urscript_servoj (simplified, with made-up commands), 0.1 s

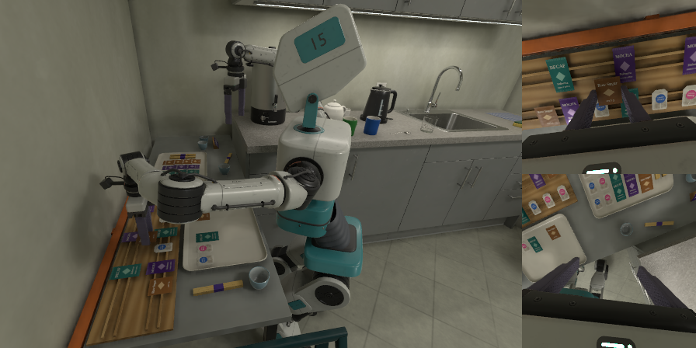R joints 152 29 -123 88 -39 97 -134, 404 -175 331, 0 0 -100, 0 -100 0, 128. L joints 110 51 -115 89 -78 81 -115, 506 322 56, 1 0 -100, 51 -86 0, 53. Torso joints 230. Base. Camera -18 832 650, 25 -84 -48, -95 -31 5
right: servoj([2.6554, 0.5138, -2.1524, 1.5415, -0.6869, 1.6993, -2.3385])
right: rq_move(0)
left: servoj([1.9206, 0.8968, -2.0132, 1.5606, -1.3575, 1.4096, -2.0098])
left: rq_move(149)
set_torso([0.230])
set_base([0.000, 0.000, 0.0000])

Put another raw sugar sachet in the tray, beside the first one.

left: servoj([1.9473, 0.8624, -2.0223, 1.7030, -1.3526, 1.3836, -1.8439])
left: rq_move(155)
